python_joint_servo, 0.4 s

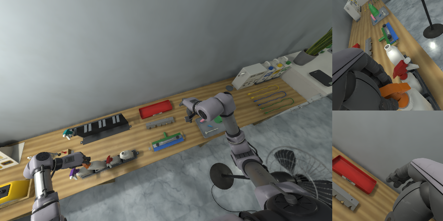R joints 14 28 126 -154 100 -164, 461 -235 475, 0 0 -100, 100 0 0, 96, tips 15 -12 123, 26 105 124, 5 106 125, -16 106 122, -40 102 103. L joints 22 33 62 67 -95 -99, 449 451 244, 0 0 -100, -9 100 0, 10, tips 15 -33 124, 22 -59 125, 5 -57 124, -12 -42 56, -28 -40 51. Torso joints 725. Base. Camera 221 -23 1040, 45 -17 -88, -35 -94 0
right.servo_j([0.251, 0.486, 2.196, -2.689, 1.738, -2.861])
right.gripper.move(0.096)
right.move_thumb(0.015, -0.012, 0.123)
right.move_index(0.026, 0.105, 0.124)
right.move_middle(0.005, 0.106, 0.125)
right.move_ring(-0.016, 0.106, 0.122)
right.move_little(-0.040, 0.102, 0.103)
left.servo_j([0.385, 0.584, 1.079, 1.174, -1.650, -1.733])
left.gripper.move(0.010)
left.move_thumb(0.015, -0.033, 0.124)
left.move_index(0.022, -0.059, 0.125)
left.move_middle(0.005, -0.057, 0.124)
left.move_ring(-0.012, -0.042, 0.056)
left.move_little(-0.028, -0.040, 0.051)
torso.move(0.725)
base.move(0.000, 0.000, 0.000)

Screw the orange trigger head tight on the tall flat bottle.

left.servo_j([0.364, 0.600, 1.126, 1.195, -1.659, -1.703])
left.gripper.move(0.013)
left.move_thumb(0.015, -0.032, 0.124)
left.move_index(0.022, -0.060, 0.125)
left.move_middle(0.005, -0.058, 0.124)
left.move_little(-0.027, -0.039, 0.052)
